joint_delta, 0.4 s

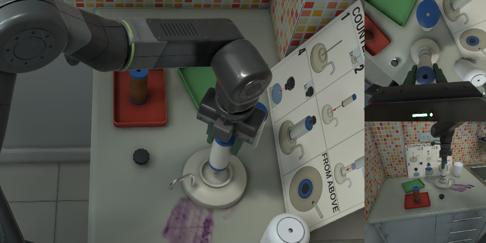R joints 4 36 78 0 67 -37, 576 -105 166, -1 0 -100, 54 -84 -1, 41. Torso joints 473. Camera 181 -508 1122, 31 43 -85, 86 -50 6

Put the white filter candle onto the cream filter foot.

R500536532500431500460
